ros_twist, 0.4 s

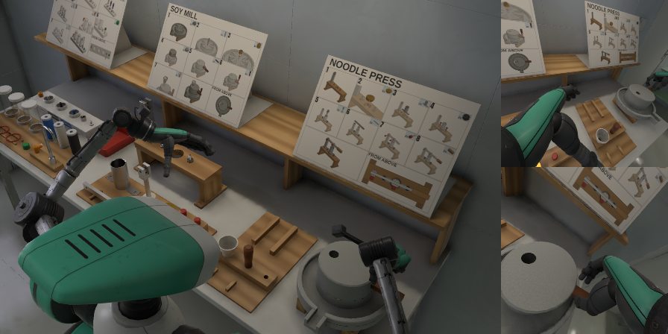R 560 -261 184, 2 2 -100, 100 0 2, 31, tips 14 23 124, 24 69 126, 5 69 126, -10 43 56, -22 41 51. L 483 286 294, -12 -70 -71, -99 17 1, 96, tips 15 29 113, 21 -122 113, 4 -123 114, -12 -123 111, -29 -119 90. Base. Camera -216 -482 1120, 61 48 -63, 63 -78 0

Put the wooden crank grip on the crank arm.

right_twist: {linear: {x: -0.047, y: 0.218, z: 0.020}, angular: {x: -0.01, y: 0.01, z: 0.00}}
right_gripper: {position: 0.046}
right_thumb: {thumb_x: 0.000, thumb_y: -0.007, thumb_z: 0.000}
right_index: {index_x: 0.000, index_y: 0.008, index_z: 0.000}
right_middle: {middle_x: 0.001, middle_y: 0.008, middle_z: 0.000}
right_ring: {ring_x: 0.000, ring_y: -0.004, ring_z: 0.021}
right_little: {little_x: 0.002, little_y: -0.006, little_z: 0.015}
left_twist: {linear: {x: 0.000, y: 0.000, z: 0.000}, angular: {x: 0.00, y: 0.00, z: 0.00}}
left_gripper: {position: 0.096}
left_thumb: {thumb_x: 0.000, thumb_y: 0.000, thumb_z: 0.000}
left_index: {index_x: 0.000, index_y: 0.000, index_z: 0.000}
left_middle: {middle_x: 0.000, middle_y: 0.000, middle_z: 0.000}
left_ring: {ring_x: 0.000, ring_y: 0.000, ring_z: 0.000}
left_little: {little_x: 0.000, little_y: 0.000, little_z: 0.000}
cmd_vel: {linear: {x: 0.000, y: 0.000}, angular: {z: 0.000}}
